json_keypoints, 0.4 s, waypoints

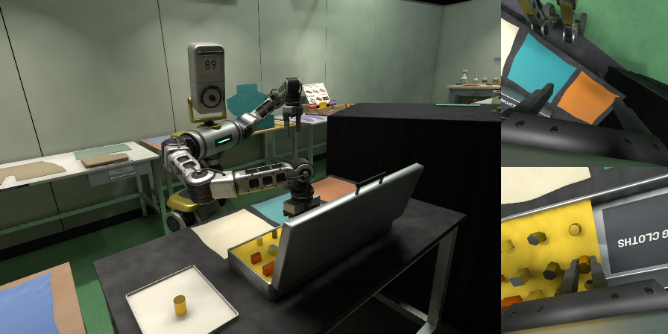R 545 -205 70, 0 0 -100, 37 93 0, 21. L 299 280 282, 0 0 -100, 0 100 0, 110. Base. Camera 855 -955 557, -52 80 -31, 85 53 -6
{"right": {"points": [544.3, -204.8, 190.4, 537.0, -224.0, 70.4, 552.2, -185.8, 70.4]}, "left": {"points": [299.3, 280.0, 401.9, 299.2, 345.0, 281.9, 299.3, 215.0, 282.0]}, "base": [0.0, 0.0, 0.000]}

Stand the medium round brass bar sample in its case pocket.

{"right": {"points": [543.8, -203.9, 190.2, 533.5, -230.0, 70.2, 554.7, -178.1, 70.2]}, "left": {"points": [299.2, 280.1, 401.9, 299.2, 345.1, 281.9, 299.3, 215.1, 281.9]}}
